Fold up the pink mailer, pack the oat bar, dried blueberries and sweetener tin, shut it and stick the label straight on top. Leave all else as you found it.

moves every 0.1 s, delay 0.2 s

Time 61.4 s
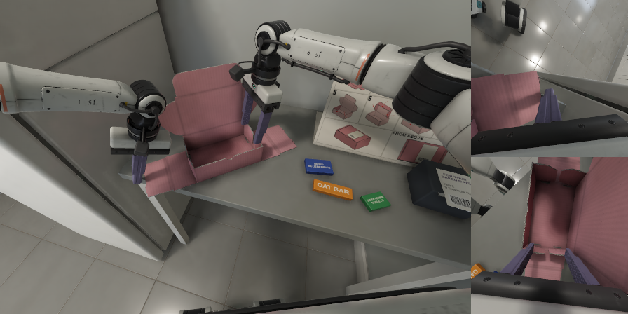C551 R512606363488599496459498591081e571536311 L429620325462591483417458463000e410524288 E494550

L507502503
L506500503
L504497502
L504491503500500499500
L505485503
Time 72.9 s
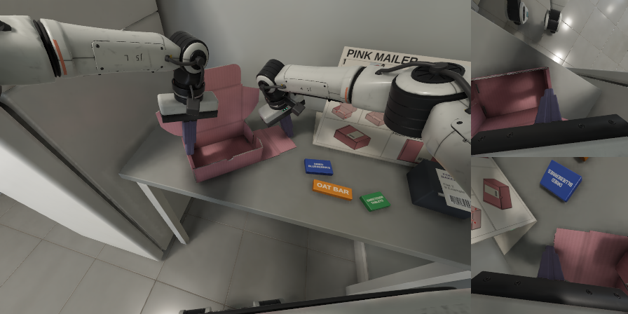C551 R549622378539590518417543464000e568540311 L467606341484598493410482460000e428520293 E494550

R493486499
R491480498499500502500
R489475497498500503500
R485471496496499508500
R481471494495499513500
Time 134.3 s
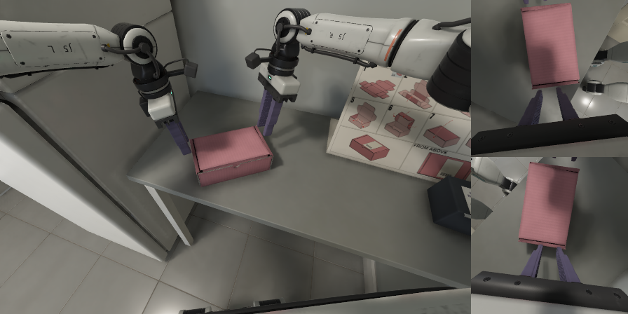C551 R522601361488599490467506594035e577528310 L466601342515599499532495406037e409518286 E494550

hold
R509503494506501501487 L498503492507501502485
R517506487512501503500 L497507483513501504500
R519507482515501505485 L498508478516501505484e484480485
R515511483519501506500 L500512480519501506500
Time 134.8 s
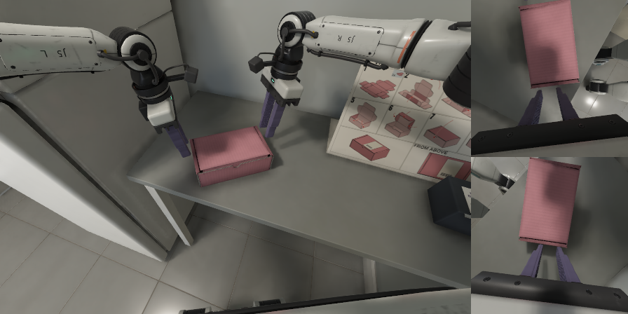C551 R526603358487599499468496595034e588526306 L465603338511599509532505405037e405515282 E494550

R510516484522501507500 L502516483522500507500
R504519484523500508500e541506473 L504519485523500507500e510496504
R501520485523499507500 L506519488522500507500e510516512
R499518488522499507500 L506518491521500506500e512526516
R498516491519499506500 L506514495519500505500e518527517
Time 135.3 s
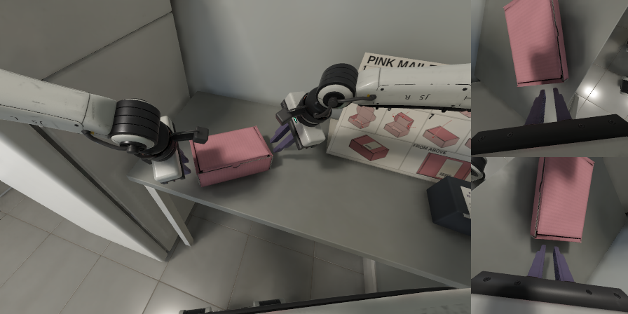C551 R531612350474588539472455585020e613529293 L466612329498589547527545415021e406512282 E494550

R495509494512500504500 L508508499512500503500e517518513
R492503497 L509503502e511507507
R492500498 L507501503501500500500e508502504
R494500499 L506500502
R496500499 L505499501
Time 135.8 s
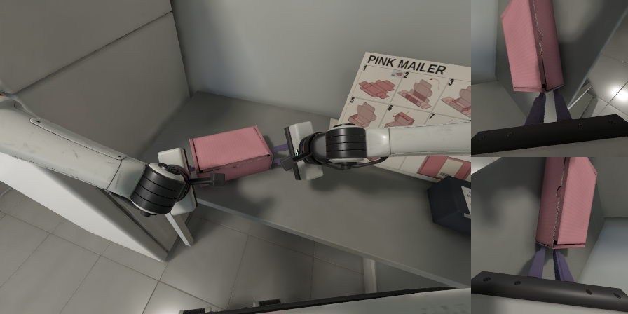C551 R528616347468578554476438575020e617536290 L470616328494578562525561425021e413520288 E494550

hold
hold
R495498499498499501500 L504498502499501498500
R495496499497499500500 L504496502497501498500
R495495500495498499500 L504494503495501498500
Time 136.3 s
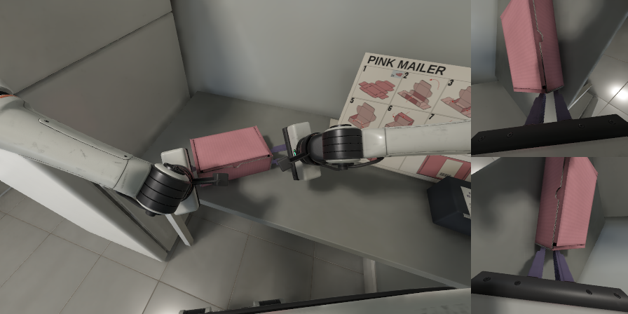C551 R528616347469578554476439575020e616536291 L470616328493578562524561425021e414520288 E494550

R495494500493498499500 L504493503494501497500
R495493501493499500500 L503493504494501496500
R494493501493499499500 L503493504494501496500
R494493501493499499500 L503493504493501497500
R495492501493499499500 L504492504493502497500
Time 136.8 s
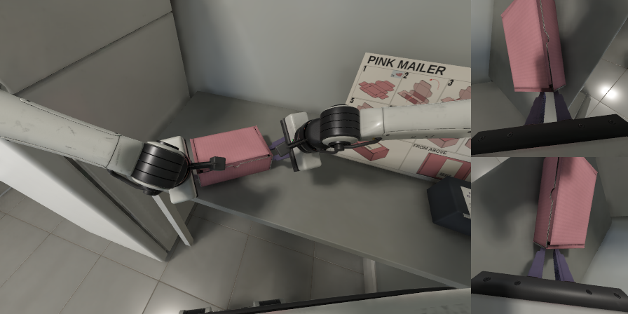C551 R528613348473585545474448582020e613531293 L470613329496585552527552419021e410516285 E494550

R495492502493499499500 L504492504493501496500
R494492502492499500500 L503492504493501496500
R495493502492499500500 L503492505494501496500e496493495
R495493502493499499500e488490507 L504492504494501496500
R495493502493499499500e488490507 L504493504493501496500
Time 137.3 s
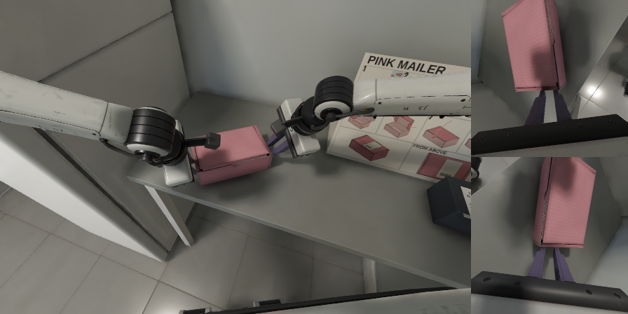C551 R527610349476591533472461588020e609527296 L469610331499591541528539413021e407512283 E494550

R494493503493499499500e489495507 L503492505493501496500
R494494503493499499500 L503493506494501496500
R494494502492499499500 L503493506494501496500
R494493503492500499500 L503493505494500496500
R494493503493500500500 L503493505494500496500
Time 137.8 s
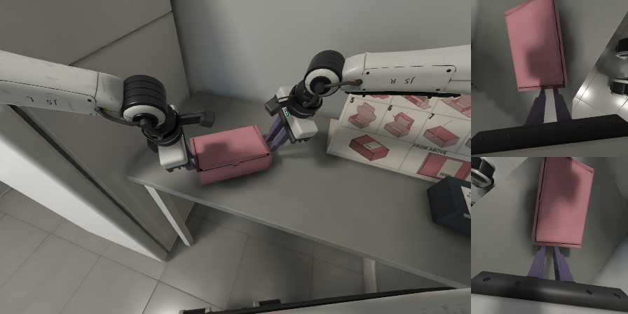C551 R527607351480596521470474592020e602524300 L469607333504596529530526408021e406511282 E494550

R495494503493499500500 L503494506493501496500
R495494503493499499500 L503493506493501496500
R494494504493499499500 L503493506494500496500
R494494504493500499500 L503493506494500496500
R494495503492500500500 L502494506494500496500
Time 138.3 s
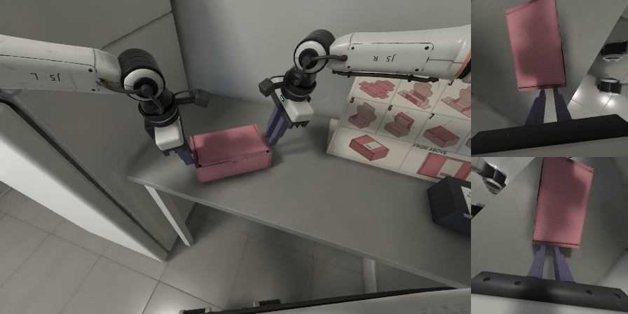C551 R526604354484598509469487594020e595523303 L468604335508598516531513406021e406514282 E494550

R494495503492500500500 L502494507494500496500
R494495504493500499500 L503494507494500496500
R494495504493500499500 L503494506494500496500
R499496504494500499500 L499496504494500497500
R500497504495500499500 L499497504495500498500
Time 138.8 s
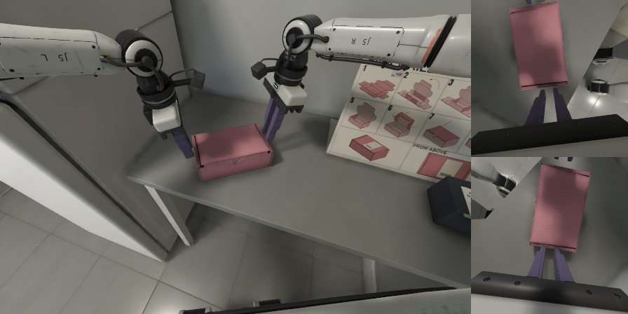C551 R524601356488599495469501595020e585524307 L468601338513599504531499405021e407517285 E494550

hold
hold
hold
hold
hold
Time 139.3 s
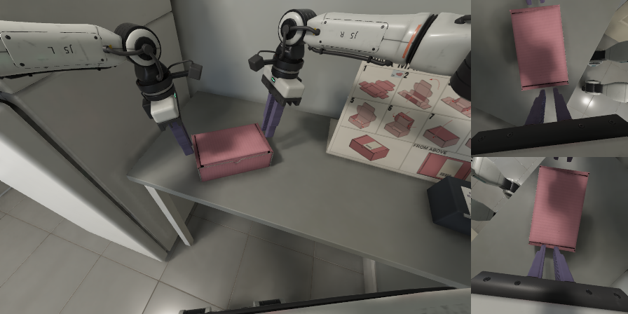C551 R524601357489599491469505595020e582525308 L468601339515599499531495405021e408518285 E494550

hold
L499500500
L499500501
hold
L500500500
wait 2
L518497497502501502500e513491504
L534496494504502504500
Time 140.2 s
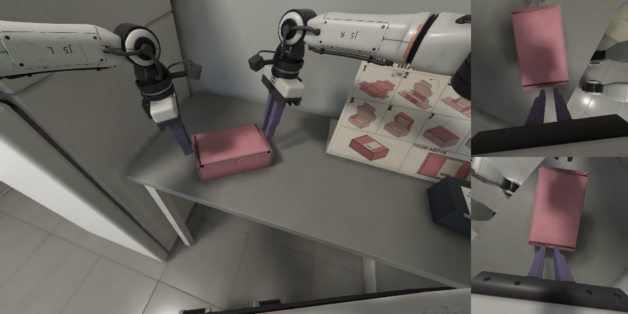C551 R524601357488599491469505595020e582525308 L468601339515599499531495405021e408518285 E494550

L534501495503502504500
L522508499
R499500500 L510512501
L503511501501500500500
L500509500
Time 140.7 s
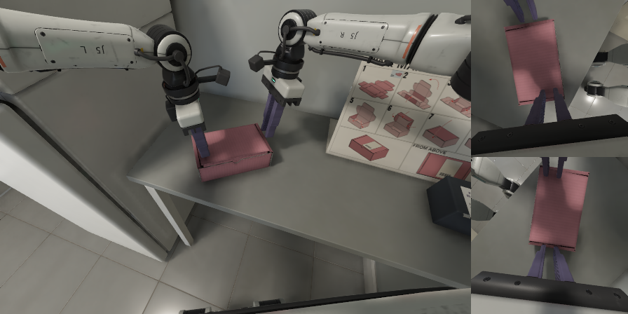C551 R524601357489599491469505595020e582525308 L481602338510599502529499404021e418516289 E494550

L500511500500500500500
hold
hold
hold
hold
